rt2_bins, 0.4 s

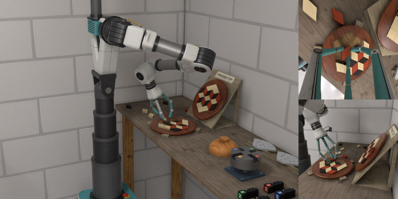R 318 -98 843, 44 -5 -90, 44 -86 26, 29, tips 0 -23 199, 14 8 198, -20 12 199. Base. Camera -618 -1912 1596, 40 87 -30, 91 -42 0

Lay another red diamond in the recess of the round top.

0 129 128 124 128 128 128 234 128 128 128 128 128 128 128 128 128 128 128 128
